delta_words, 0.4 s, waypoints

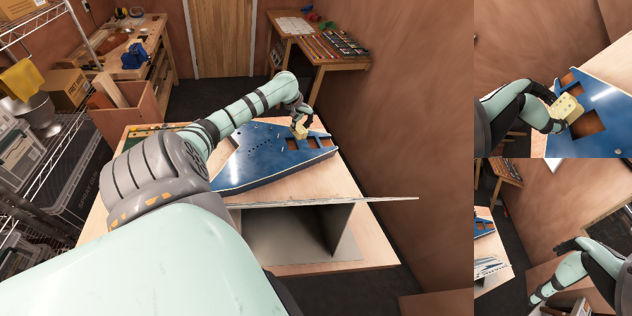R 285 31 125, 0 100 0, 87 0 50, 81, tips 13 -10 103, 18 89 104, 3 90 105. L 233 490 578, -1 100 -1, -93 -1 -36, 33, tips 12 -13 104, 19 -58 105, 5 -58 106. Base. Head 60 49. Camera 604, 0 75 66, 100 0 0

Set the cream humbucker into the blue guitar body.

R right 0 tipaway 0 L right 62 down 10 near 1 cw 14 tipright 1 close 15t502478495i500510498m500511496 B500500500 E499499
